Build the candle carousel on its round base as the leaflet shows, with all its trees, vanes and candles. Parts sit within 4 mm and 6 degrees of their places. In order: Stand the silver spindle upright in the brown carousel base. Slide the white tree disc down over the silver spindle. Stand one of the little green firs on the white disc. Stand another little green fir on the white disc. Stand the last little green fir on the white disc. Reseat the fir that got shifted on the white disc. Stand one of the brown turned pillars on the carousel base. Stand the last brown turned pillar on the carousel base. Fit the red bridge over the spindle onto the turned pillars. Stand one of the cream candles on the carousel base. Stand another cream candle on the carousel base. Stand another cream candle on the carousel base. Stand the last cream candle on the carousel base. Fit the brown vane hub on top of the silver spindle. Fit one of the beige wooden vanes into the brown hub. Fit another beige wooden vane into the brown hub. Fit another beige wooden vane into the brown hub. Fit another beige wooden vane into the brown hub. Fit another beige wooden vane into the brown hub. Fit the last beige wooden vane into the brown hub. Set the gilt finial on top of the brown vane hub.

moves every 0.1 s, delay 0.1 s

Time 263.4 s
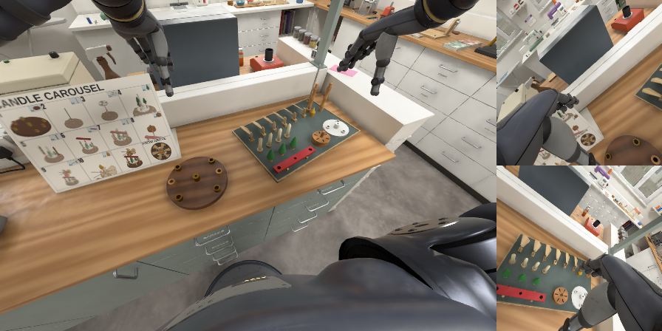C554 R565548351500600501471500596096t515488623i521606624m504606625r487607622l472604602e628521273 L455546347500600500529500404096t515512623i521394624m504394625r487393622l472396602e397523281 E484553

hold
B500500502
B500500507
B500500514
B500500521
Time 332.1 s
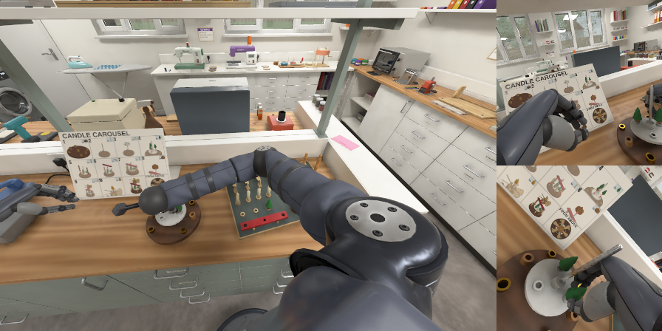C543 R433634338503600506472495596016t516529625i524559625m506560625r490543556l478541551e513583343 L367606322553578534500540409005t515463625i521443626m504443626r488443622l472440609e381582217 E459543

hold
hold
hold
hold
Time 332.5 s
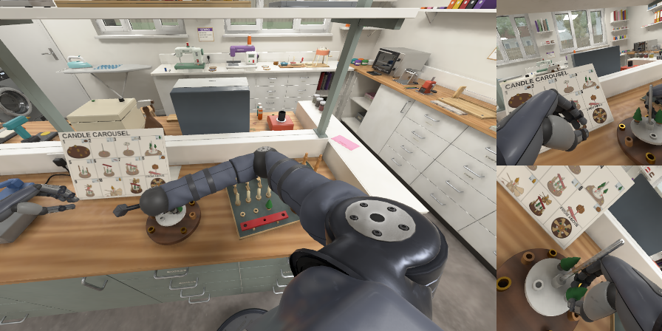C543 R433635338503600506472495596016t516529625i524559625m506560625r490543556l478541551e514583343 L367606322553578534501540408005t515463625i521443626m504443626r488443622l472440609e381582217 E459543

R500500503500492500500
R500500507499484501500
R500500509499481501500e520490509
R499500509500481501500e520489509
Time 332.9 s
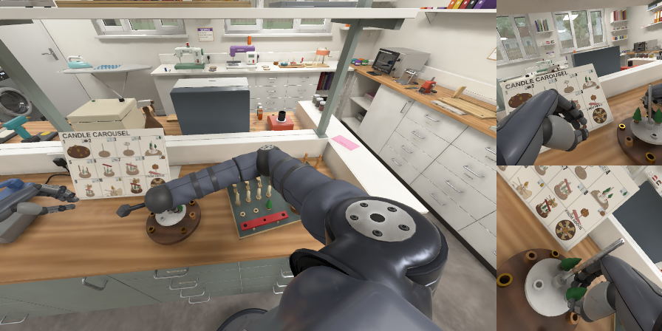C543 R433635339502600506461495592016t515529625i524559625m506560625r490543556l478541551e517582344 L367606322553577535501540409005t515463625i521443626m504443626r488443622l472440609e381582218 E459543

R498500508500481501500t499508498
R497500507499481501500
R496499507499482501500
R495499508499482501500
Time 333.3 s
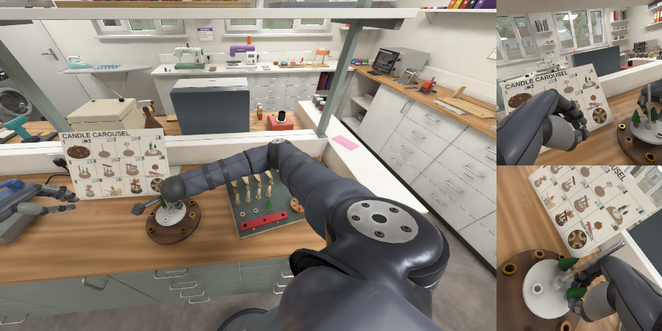C543 R432635343499600506437495577016t515529625i524559625m506560625r490543556l478541551e525579347 L367606322553578534501540408005t515463625i521443626m504443626r488443622l472440609e381582217 E459543

R495500507499481500500
R494500506499481500500
R493500505499481501500e506491503
R492500504500481501500
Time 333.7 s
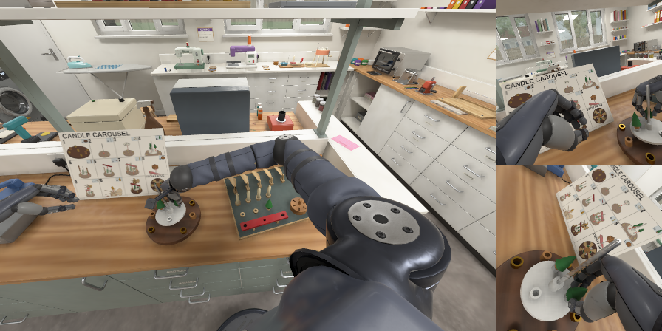C543 R430635346498600504418496557016t514529625i524559625m506560625r490543556l478541551e529576349 L367606322553578534501540408005t515463625i521443626m504443626r488443622l472440609e381582217 E459543

R492499504500482501500
R492500502500482500500
R492499502500481500500
R491500500500481500500
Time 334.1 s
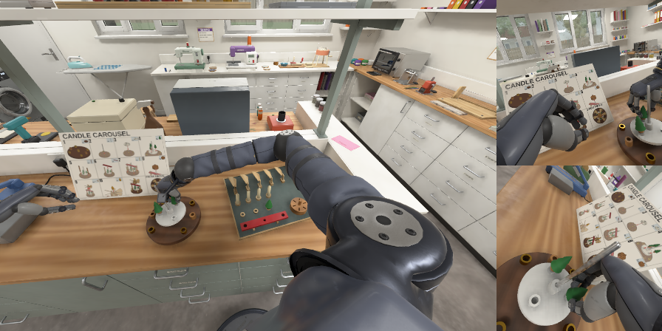C543 R426635347496600503405496532016t514529625i524559625m506560625r490543556l478541551e529573350 L367606322553578534501540408005t515463625i521443626m504443626r488443622l472440609e381582217 E459543

R491500500500481500500
R491499498500481500500
R492500497500481501500
R493500497500482501500
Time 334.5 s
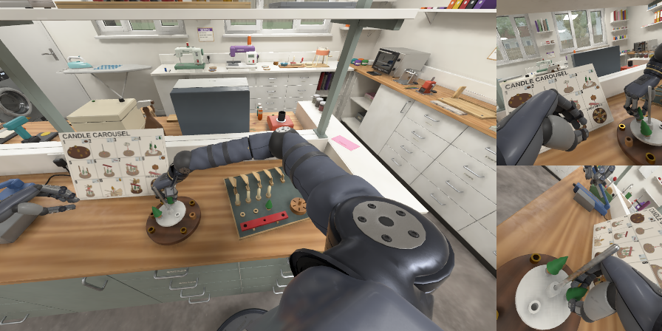C543 R422635347496600502400496504016t514529625i524559625m506560625r490543556l478541551e526571349 L367606322553578534501540408005t515463625i521443626m504443626r488443622l472440609e381582217 E459543

R496500498500489500500
R498500499500496500500
Rt501509498i499496499m501495498
hold
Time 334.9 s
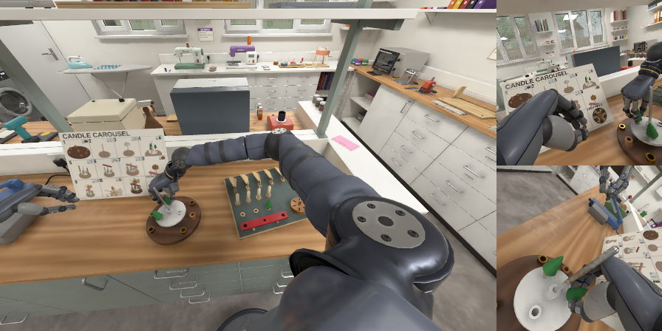C543 R420635346495600501401495487016t514529625i524559625m506560625r490543556l478541551e524572349 L367606322553578534501540408005t515463625i521443626m504443626r488443622l472440609e381582217 E459543

hold
hold
R501500500
R502500500e500497501
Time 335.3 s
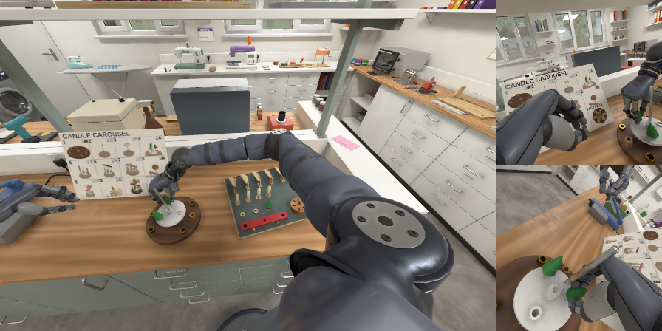C543 R420635346495600501401495487016t514529625i524559626m507561625r490543556l478541551e524572349 L367606322553578534501540408005t515463625i521443626m504443626r488443622l472440609e381582217 E459543

Re501497501
hold
hold
hold
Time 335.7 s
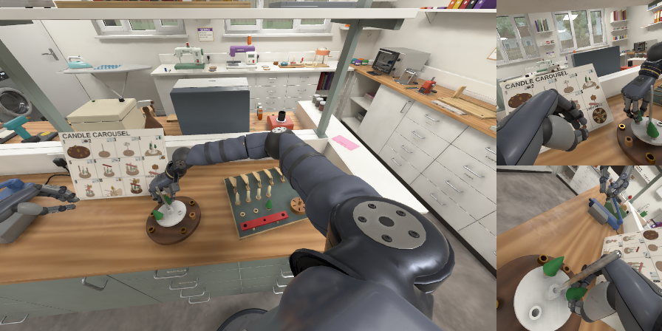C543 R420635346495600501401495487016t514529625i524559626m507561625r490543556l478541551e524571349 L367606322553578534501540408005t515463625i521443626m504443626r488443622l472440609e381582217 E459543

R500500500500499500500t501504499i499498499m500497499
R500500500500498500500t499500500i500499500m500499500
Rt500499500i500502500m500502500
Rt500498500i500503500m500503500
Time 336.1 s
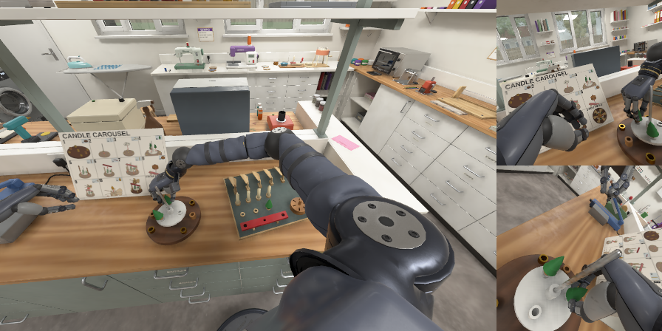C543 R420635346495600501401495485017t514528625i524559625m507561625r490543556l478541551e524571349 L367606322553578534500540408005t515463625i521443626m504443626r488443622l472440609e381582217 E459543

Rt500496500i500504500m500504500
Rt500493500i500510500m500508500r500499502l500500501
Rt501495500i500510500m500508500r500500504l500499504
Rt501498500i500507500r500499504l500499503
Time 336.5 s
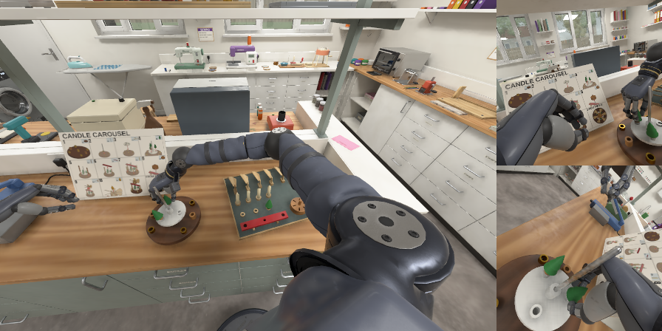C543 R420635346495600501401495485026t514524625i524564626m507566626r490543557l478541551e524571349 L367606322553578534501540408005t515463625i521443626m504443626r488443622l472440609e381582217 E459543

Rl501498505
Rr500497504l501500503
Rr500498504
Rr500499504l500500502
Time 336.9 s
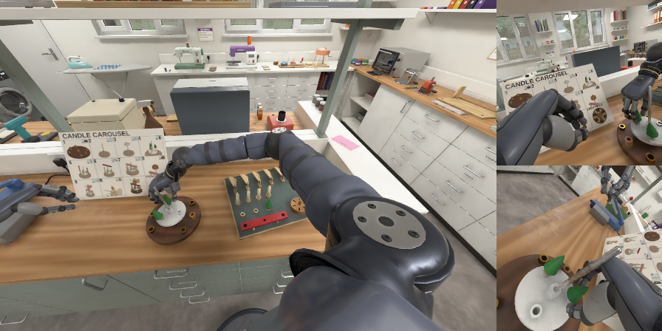C543 R420635346495600501401495485035t515522625i524571626m507571626r490541561l478540557e524571349 L367606322553578534501540408005t515463625i521443626m504443626r488443622l472440609e381582217 E459543

Rr500500502
R500497501t500496500i500505500m499505500r500500502
R500487504t500493500i500508500m499507500l501500501
R500477512500499500500
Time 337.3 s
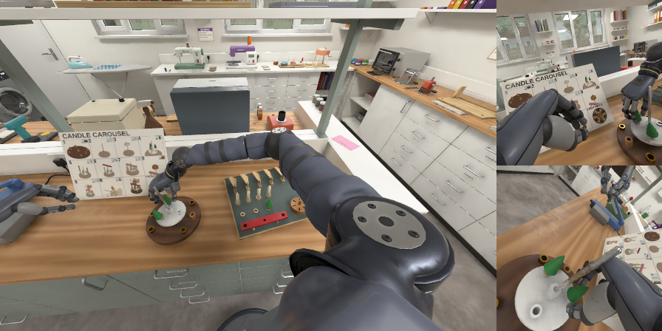C543 R420635346495600501401495485036t515521625i524572626m507573626r490540565l478540559e524571349 L367606322553578534501540408005t515463625i521443626m504443626r488443622l472440609e381582217 E459543

R501473526500498499500m500503500l501499501
R508475534500497499500
R525483526500495500500
R541492514500495500500e537496505
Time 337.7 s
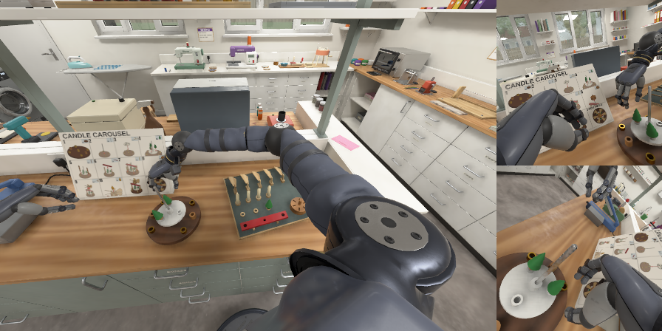C543 R422625356496600501402496482049t515515625i524579626m506578626r490540566l479539560e525568350 L367606322553578535501540409005t515463625i521443626m504443626r488443622l472440609e381582218 E459543

R550500503499496499500e545495504
R553503496499496499500
R553504494500496499500
R551504494500496499500
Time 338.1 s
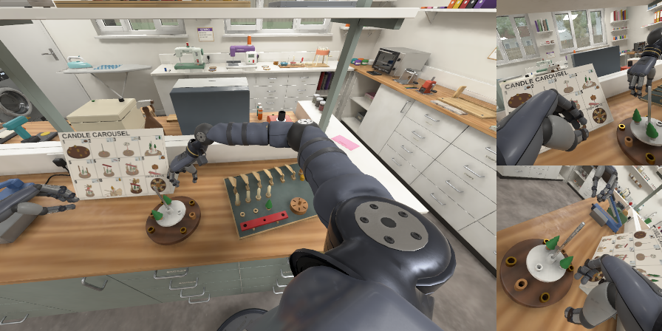C543 R441623359496600501403497476049t515515625i524579626m506578626r490540566l479539560e542566351 L367606322553578534500540408005t515463625i521443626m504443626r488443622l472440609e381582217 E459543

R551506494499496499500
R552505494499496499500
R553504494500497499500
R552504494500497499500
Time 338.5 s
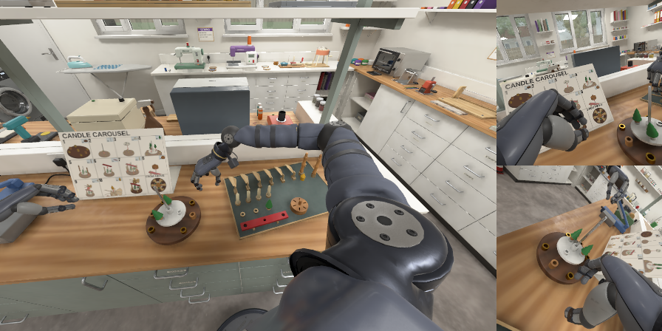C543 R464625356497600500405497470049t515515625i524579626m506578626r490540566l479539560e564566348 L367606322553578534501540408005t515463625i521443626m504443626r488443622l472440609e381582217 E459543

R552505494499496499500
R552505494499496499500
R551505495500496499500
R551504495500496499500
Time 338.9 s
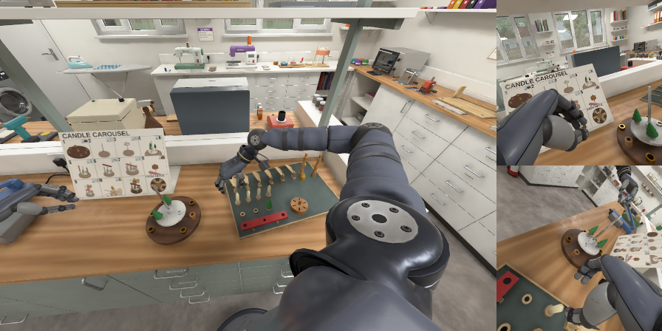C543 R487627354498600500406498465049t515515625i524579626m506578626r490540566l479539560e582562340 L367606322553577534501540409005t515463625i521443626m504443626r488443622l472440609e381582217 E459543

R552504494499496499500
R552506494499496499500
R549509495500496499500
R542511495500497499500
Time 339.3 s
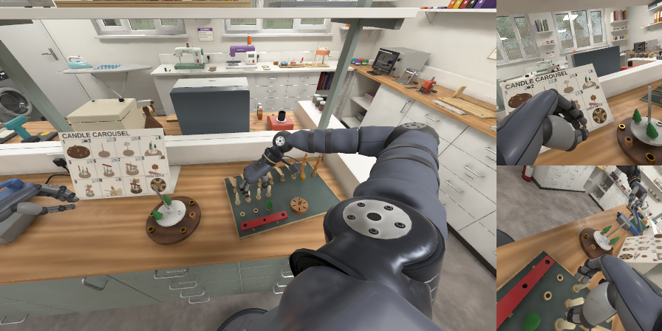C543 R509629352499600500408499460049t515515625i524579626m506578626r490540566l479539560e596556329 L367606322553577534501540409005t515463625i521443626m504443626r488443622l472440609e381582217 E459543

R526515497499498499500
R511516499
R502511500500499500500
hold
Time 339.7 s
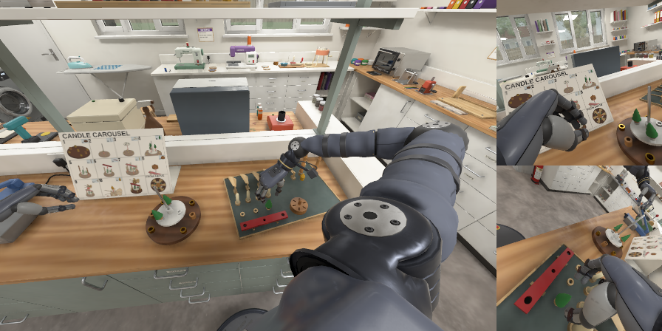C543 R522635350500600500410500457049t515515625i524579626m506578626r490540566l479539560e601553325 L367606322553578535500540409005t515463625i521443626m504443626r488443622l472440609e381582218 E459543

hold
hold
hold
hold
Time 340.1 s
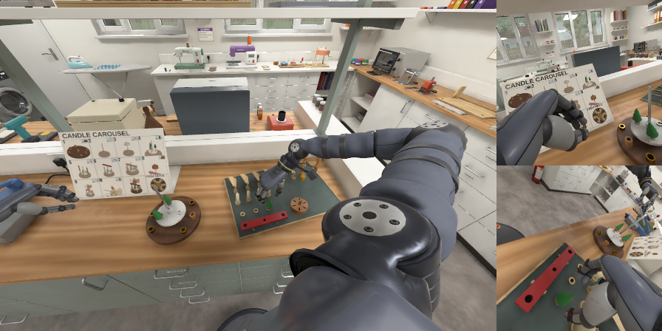C543 R522636350500600500410500456049t515515625i524579626m506578626r490540566l479539560e601554325 L367606322553578534500540408005t515463625i521443626m504443626r488443622l472440609e381582217 E459543

R499499500
hold
hold
R499510500t500503500i500498500m500498500
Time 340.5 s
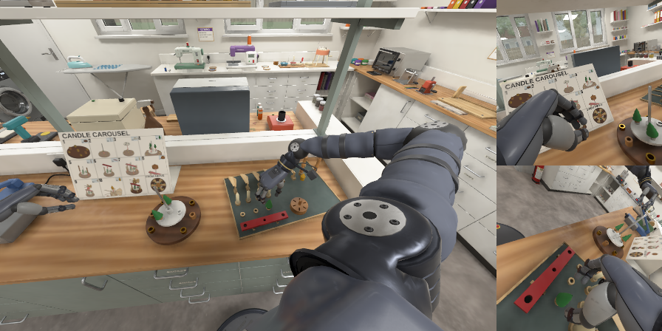C543 R522636350500600500410500456049t515515625i524579626m506578626r490540566l479539560e601554325 L367606322553578534501540408005t515463625i521443626m504443626r488443622l472440609e381582217 E459543

R498520501500500499500t500507500i500495500m500494500
R499524501i500495500
R499522501t500506500i500494500m500494500
R500516499t500505500i500494500m500494500
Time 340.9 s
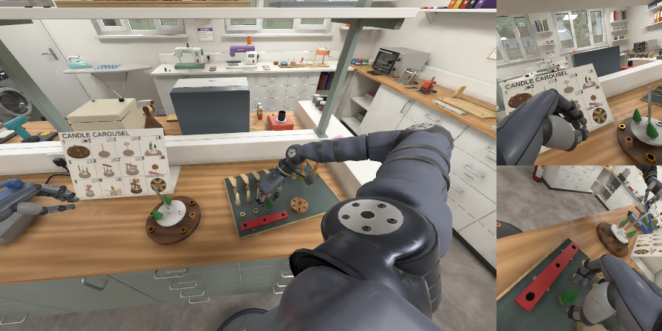C543 R521644351501600500410500456038t515521625i524574626m506573626r490540566l479539560e599556327 L367606322553578534501540408005t515463625i521443626m504443626r488443622l472440609e381582217 E459543

R500510499t500505500i500494500m500494500
R500505499t500506500i500494500m500494500
Rt500506500i500494500m500494500
R500500500t500501500i500494500m500494500
